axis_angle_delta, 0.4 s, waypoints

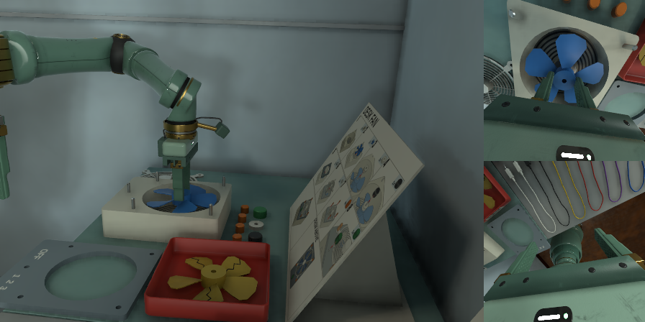R 441 -87 1014, 0 0 -100, 0 -100 0, 110. L 439 397 854, 0 1 -100, 26 -97 -1, 40. Base. Camera 861 -351 1205, -34 89 -31, 93 37 3

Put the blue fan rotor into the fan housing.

right position: -0.1 0.0 0.0
left position: -0.1 0.1 -2.3; rotation: -0.62 0.47 0.63 0.5; gripper: 3.0
base: 0.0 0.0 0.0
